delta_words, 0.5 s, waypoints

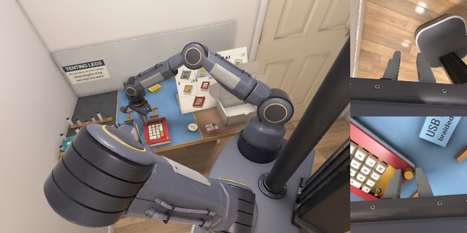R -235 682 661, 0 100 0, -81 0 59, 24. L -181 615 325, 0 100 0, 90 0 43, 27. Base. Camera 1590, -7 71 70, 100 10 0

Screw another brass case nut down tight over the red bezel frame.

R up 1 ccw 51 L right 0 B500500500
